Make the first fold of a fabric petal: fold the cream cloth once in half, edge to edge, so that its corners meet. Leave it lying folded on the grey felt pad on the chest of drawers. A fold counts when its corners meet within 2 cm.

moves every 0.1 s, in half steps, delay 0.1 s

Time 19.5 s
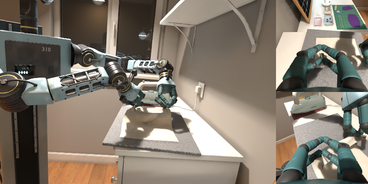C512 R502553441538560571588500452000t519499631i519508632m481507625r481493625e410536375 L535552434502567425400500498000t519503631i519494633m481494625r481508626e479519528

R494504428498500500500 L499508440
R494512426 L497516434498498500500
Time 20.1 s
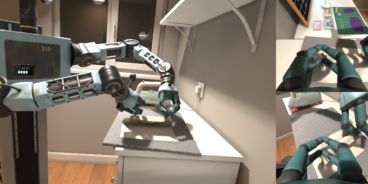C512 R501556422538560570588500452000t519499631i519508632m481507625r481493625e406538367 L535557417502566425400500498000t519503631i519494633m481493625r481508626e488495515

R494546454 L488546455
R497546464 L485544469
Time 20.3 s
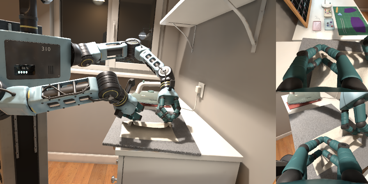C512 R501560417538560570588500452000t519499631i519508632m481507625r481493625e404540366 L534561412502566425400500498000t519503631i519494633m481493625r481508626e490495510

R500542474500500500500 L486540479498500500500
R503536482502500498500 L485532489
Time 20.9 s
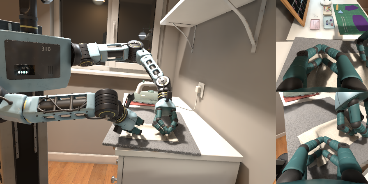C512 R502570411539559571588500452000t519499631i519508632m481507625r481493625e404542367 L532570407502565424400500498000t519503631i519494633m481493625r481508626e493498505

L496502500
hold
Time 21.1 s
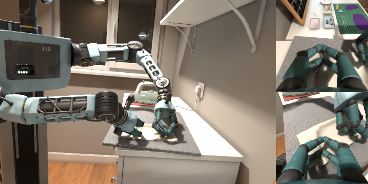C512 R502572411539559571588500452000t519499631i519508632m481507625r481493625e404542367 L532572407502565424400500498000t519503631i519494633m481493625r481508626e493499505

hold
hold
hold
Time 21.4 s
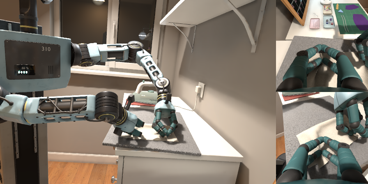C512 R502572411539559571588500452000t519499631i519508632m481507625r481493625e404542367 L532572407502565424400500498000t519503631i519494633m481493625r481508626e493499505

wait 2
Rt500519488i500467478m500490495r500513494 Lt500479487i500534476m500509495r500489494
Rt500501496i500486491m500501501r500501500 L496500500t500497496i500514490m500497502r500501501
Rt500485499i500510498m500515505r500485504 Lt500518500i500487498m500483506r500515505
Rt500475500i500520499m500520505r500480505 Lt500523500i500477498m500478506r500521505
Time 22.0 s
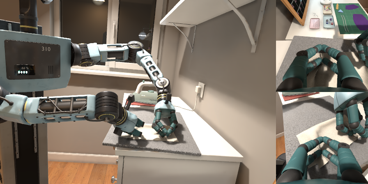C512 R502572411539559571588500452000t519496630i519507631m481508626r481492626e404542367 L531572407502565424400500498000t519505631i519494632m481492626r481509626e493499505

Ri500520501m500519505r500480505 Lm500481504r500519504
Lt500512500i500485500m500486502r500513502
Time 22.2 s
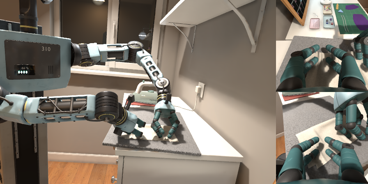C512 R502572411539559571588500452022t519481631i519519630m481520630r481480629e404542367 L531572407502565424400500498024t519521631i519481631m481479630r481521630e493499505

R498500500m500505501r500492501 Lm500491501r500509501
Rr500494501 Lm500493501r500507501
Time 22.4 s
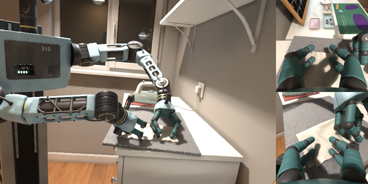C512 R502571411539559571588500452036t519473631i519526631m481527631r481474631e404542367 L531572407502565424400500498039t519527631i519473631m481472631r481527631e493499505

Lr500506501
hold
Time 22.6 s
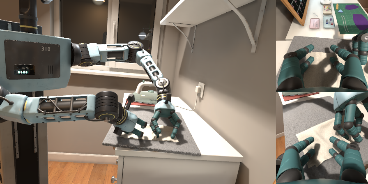C512 R502571411539559571588500452038t519473631i519527631m481527631r481473631e404542367 L531572407502565424400500498041t519529631i519472631m481469631r481531631e493499505

Rr500496501
Lm500498500r500502501
R496500502m500502500 L500500500m500499500
R492500503 L502500500r500501500
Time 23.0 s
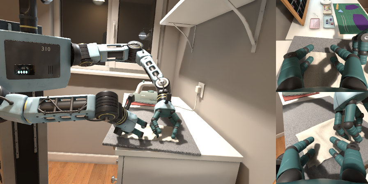C512 R502571411539559571588500452038t519473631i519527631m481527631r481472631e404542367 L531572407502565424400500498041t519529631i519471631m481468631r481531631e493499505

R490502505m500501500 L506500500m500501500
R488502505m500499500 L506500500r500499500
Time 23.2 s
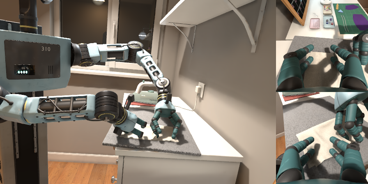C512 R502571411539559571588500452038t519473631i519527631m481528631r481472631e404542367 L532572407501565424400500498041t519529631i519471631m481468631r481532632e493499505

R488502505m500499500 L508500499m500501500r500498500
R488502505498500502500 L508500499m500501500r500497500
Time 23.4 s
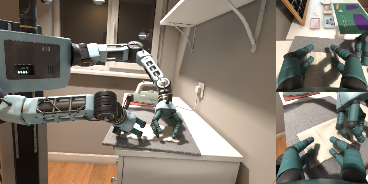C512 R501571411539559571588500452038t519473631i519527631m481528631r481472631e403543367 L532572407501565424400500498041t519529631i519471631m481469631r481533631e493499504

R490502505 L510500499r500496500
R490502505496500502500r500498500 L508500501498500498500m500501500r500495500
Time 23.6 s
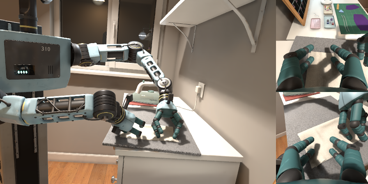C512 R500571412539560570588500452038t519473631i519527631m481528631r481472631e402544366 L533572407501565424400500498041t519529631i519471631m481470631r481533632e493499504

R488502505 L508500501r500495499
R488502505 L508500501r500495499
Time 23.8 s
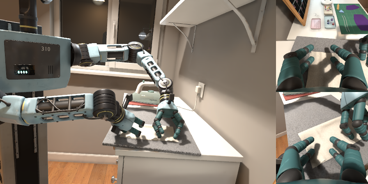C512 R500571412538561570588500452038t519473631i519527631m481528631r481472631e402544366 L534572407501565424400500498041t519529631i519471631m481471631r481531632e494500504

R488502505498500500500 L510500499r500495499
R488502505 L508500499
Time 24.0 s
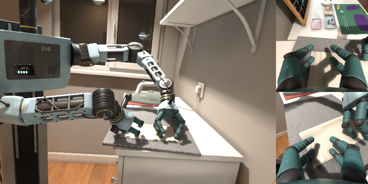C512 R499571413538561570588500452038t519473631i519527631m481528631r481473631e402544366 L535572407502564423400500498041t519529631i519471631m481471631r481529631e494500504

R488502505 L508500501500498500500
R488502505 L508500501
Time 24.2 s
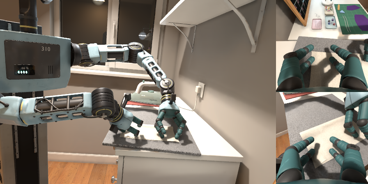C512 R498571413538561569588500452038t519473631i519527631m481528631r481473631e401545365 L536572407502564423400500498041t519529631i519471631m481472631r481528631e494500503

R488502505 L508500501
R488502505r500496501 L508500499m500498500r500499500
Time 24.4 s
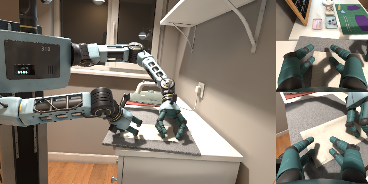C512 R497572413538561569588500452038t519473631i519527631m481528631r481473631e401545365 L537572407502564423400500497041t519529631i519471631m481472631r481527631e494501503

R490502505 L508500499
R492502503 L504500500
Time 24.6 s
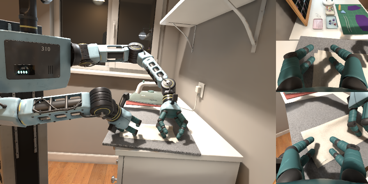C512 R497571414538561569588499452038t519473631i519527631m481528631r481473631e400546364 L538572407502564423400500497041t519529631i519471631m481472631r481527631e494501503

R494496502 L500494500m500497501r500500501
R496486502e503490492 L498484500
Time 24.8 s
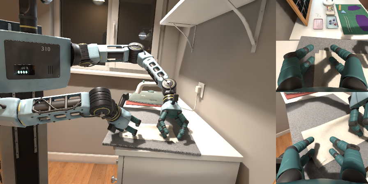C512 R496571414538561569588500452038t519473631i519527631m481528631r481473631e400546364 L538572407502564423400500497041t519529631i519471631m481472631r481528631e494501502

R496470500r500496501 L498468500
R494454496r500501500 L496454504m500501500r500501500
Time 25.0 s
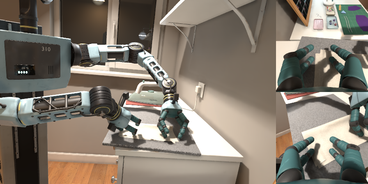C512 R496570414538561569588500452038t519473631i519527631m481528631r481470632e400546364 L539571407502564424400500497041t519529631i519471631m481470631r481528631e494501502

R492448495 L496448506
R494452495 L497452508
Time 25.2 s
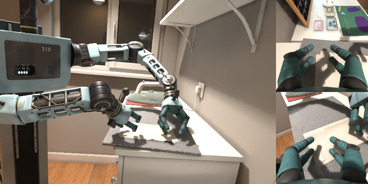C512 R496566414538562569588499452038t519473631i519527631m481528631r481470632e400544362 L539566407502564423400500497041t519529631i519471631m481470632r481528632e494499504

R496464494r500502499 L496464506
hold
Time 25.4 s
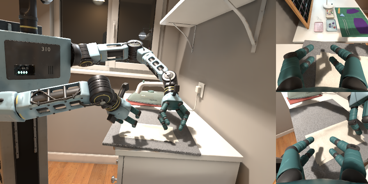C512 R496562413538561569588499452038t519473631i519527631m481528631r481471632e400543361 L538562408502564423400500497041t519529631i519471631m481471631r481528631e493497505

hold
hold
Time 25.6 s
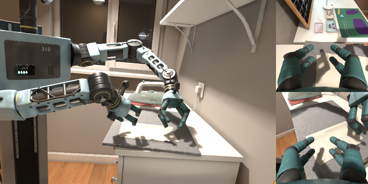C512 R496561413538561569588500452038t519473631i519527631m481528631r481472631e400542361 L538561408502564423400500497041t519529631i519471631m481471631r481529631e492496506

hold
L490502497t500488500i500512500m500512500r500487500
L481508491
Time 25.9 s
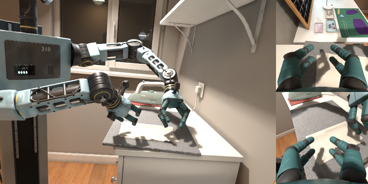C512 R496561413538561569588500452038t519473631i519527631m481528631r481473631e400542361 L538561408502564423400500497041t519529631i519471631m481471631r481529631e492496506

L475516488t500488500i500512500m500513500r500488500
L473524486t500496499i500506499m500507498r500494498
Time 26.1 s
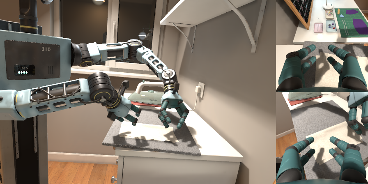C512 R496561413538561569588500452038t519473631i519527631m481528631r481473631e400542361 L537562408502564423400500497026t519520631i519479631m481478632r481521632e492496506

L477528490t500489496i500516494m500517493r500483493
L483530493t500496499i500505498m500506498r500494498
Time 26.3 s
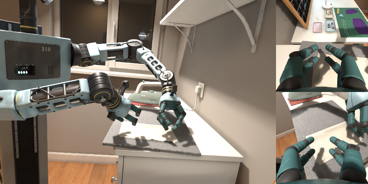C512 R496561413538561569588500452038t519473631i519527631m481528631r481473631e400542361 L535564406502564424400500497016t519516631i519484631m481484631r481516631e493496505

L492528499t500492497i500512495m500512495r500488495
L498524500t500501501i500499502m500498502r500502502
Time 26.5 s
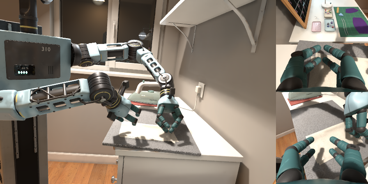C512 R496561413538561569588500452038t519473631i519527631m481528631r481473631e400542361 L534567406502564423400500497003t519510629i519491628m481492628r481507628e493497504

L498520502t500504502i500494503m500493503r500507503
L496516500m500493503
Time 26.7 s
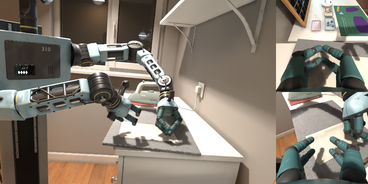C512 R496561413538561569588500452038t519473631i519527631m481528631r481473631e400542361 L534569406502564423400500497000t519509629i519494627m481493628r481507628e493499504

L496510500m500495502
L498504500
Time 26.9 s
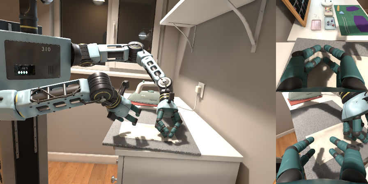C512 R496561413538561569588500452038t519473631i519527631m481528631r481473631e400542361 L534571406502564423400500497008t519513631i519488630m481488630r481512630e494500504

L500498504
L504498506
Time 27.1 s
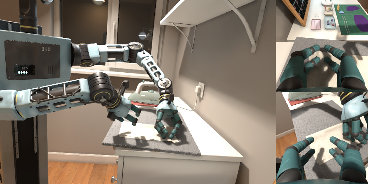C512 R496561413538561569588500452038t519473631i519527631m481528631r481473631e400542361 L534572406502564423400500497011t519514631i519487631m481487631r481513631e494500503

L507498507
L507498509
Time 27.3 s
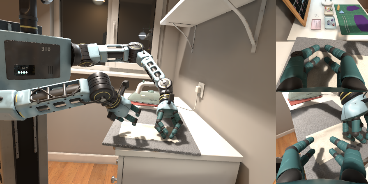C512 R496561413538561569588500452038t519473631i519527631m481528631r481473631e400542361 L534572406502564423400500497012t519514631i519486631m481486631r481514631e494500504

L507498509
L507498509
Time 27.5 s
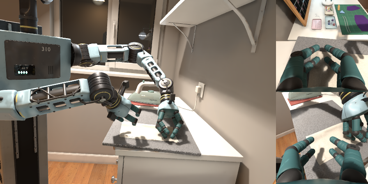C512 R496561413538561569588500452038t519473631i519527631m481528631r481473631e400542361 L535572407502564423400500497012t519514631i519486631m481486631r481514631e494500504

L507498507
L507498507
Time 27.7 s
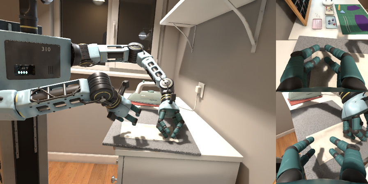C512 R496561413538561569588500452038t519473631i519527631m481528631r481473631e400542361 L536572408502564423400500497012t519514631i519486631m481486631r481514631e494501504

hold
R496496498
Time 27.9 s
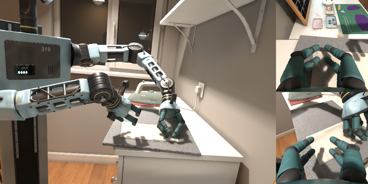C512 R496561413538561569588500452038t519473631i519527631m481528631r481473631e400542361 L537572408502564423400500497012t519514631i519486631m481486631r481514631e494501504

R494488495 L498488500
R491478491 L498478500
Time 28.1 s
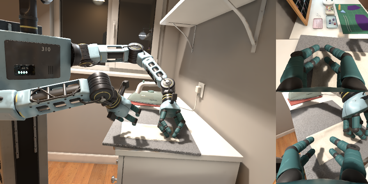C512 R496561413538561569588500452038t519473631i519527631m481528631r481473631e400542361 L537572409502564423400500497012t519514631i519486631m481486631r481514631e494501504

R489466485 L496460504e494476504
R486458481498500500500 L495444510e491474513
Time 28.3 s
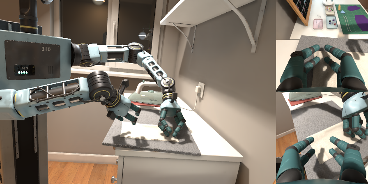C512 R495559412538561569588500452038t519473631i519527631m481528631r481473631e400541360 L538570409502564423400500497012t519514631i519486631m481486631r481514631e493500505

R484450477 L495424518e484470525
R482446477 L496412528e479474536
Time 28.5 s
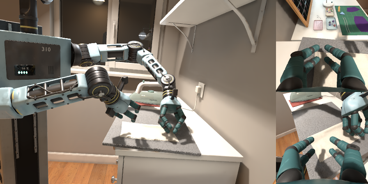C512 R494556410538562569588499452038t519473631i519527631m481528631r481473631e400540359 L537566409502564423400500497012t519514631i519486631m481486631r481514631e492498506

R482448475 L497406536e475474540
R484450479500500502500 L495410539e475478538
